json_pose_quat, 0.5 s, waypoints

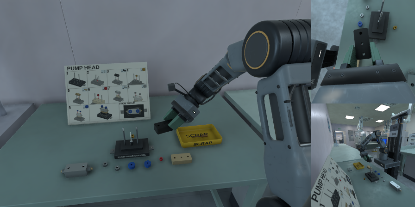R 461 178 151, -25 72 -65, 94 33 0, 36. Base. Camera -86 253 544, 87 -3 -49, -5 -100 -2
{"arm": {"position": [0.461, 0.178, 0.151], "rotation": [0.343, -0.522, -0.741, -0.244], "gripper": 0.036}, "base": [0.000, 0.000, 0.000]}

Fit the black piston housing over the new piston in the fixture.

{"arm": {"position": [0.483, 0.314, 0.152], "rotation": [0.306, -0.622, -0.659, -0.291], "gripper": 0.000}}
